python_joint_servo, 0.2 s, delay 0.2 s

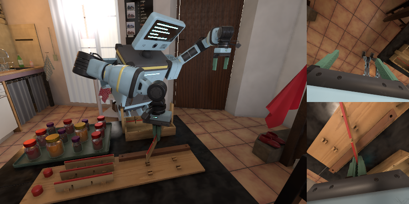R joints 141 33 -120 86 -73 73 98, 584 -217 831, -1 -1 -100, -77 -63 1, 3. L joints 7 127 45 97 124 -97 32, 465 367 1080, 0 0 -100, 0 -100 0, 110. Torso joints 315. Base. Camera 1002 -505 1172, -79 51 -33, 55 84 -1
right.servo_j([2.460, 0.575, -2.086, 1.508, -1.274, 1.267, 1.704])
right.gripper.move(0.003)
left.servo_j([0.120, 2.216, 0.780, 1.698, 2.170, -1.691, 0.553])
left.gripper.move(0.110)
torso.move(0.315)
base.move(0.000, 0.000, 0.000)

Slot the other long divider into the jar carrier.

right.servo_j([2.474, 0.641, -2.031, 1.725, -1.332, 1.298, 1.083])
right.gripper.move(0.000)
